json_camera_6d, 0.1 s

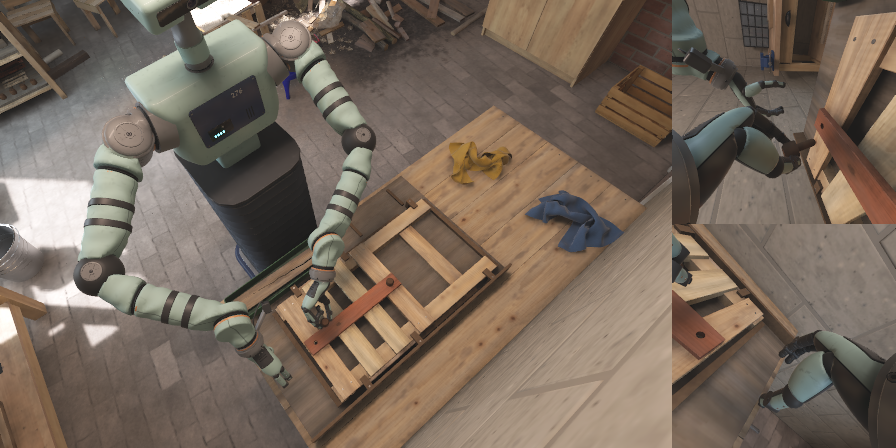R -142 353 918, 7 48 87, 62 66 -42, 56, tips 12 5 105, 20 74 106, 6 74 105. L -31 249 948, 41 84 34, 75 -53 41, 9, tips 12 -24 104, 13 -53 105, 5 -38 53. Base. Camera 1085, -7 -49 -87
{"right": {"position": [-0.142, 0.353, 0.918], "rotation": [0.783, -0.570, 0.250, 0.618, 0.663, -0.422], "gripper": 0.056, "thumb": [0.012, 0.005, 0.105], "index": [0.020, 0.074, 0.106], "middle": [0.006, 0.074, 0.105]}, "left": {"position": [-0.031, 0.249, 0.948], "rotation": [-0.522, -0.086, 0.849, 0.746, -0.528, 0.405], "gripper": 0.009, "thumb": [0.012, -0.024, 0.104], "index": [0.013, -0.053, 0.105], "middle": [0.005, -0.038, 0.053]}, "base": [0.000, 0.000, 0.000]}

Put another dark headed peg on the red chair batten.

{"right": {"position": [-0.142, 0.353, 0.918], "rotation": [0.783, -0.570, 0.250, 0.618, 0.663, -0.422], "gripper": 0.056, "thumb": [0.012, 0.005, 0.105], "index": [0.020, 0.074, 0.106], "middle": [0.006, 0.074, 0.105]}, "left": {"position": [-0.045, 0.263, 0.941], "rotation": [-0.411, -0.073, 0.909, 0.800, -0.506, 0.322], "gripper": 0.000, "thumb": [0.014, -0.034, 0.101], "index": [0.014, -0.042, 0.102], "middle": [0.005, -0.038, 0.053]}, "base": [0.000, 0.000, 0.000]}
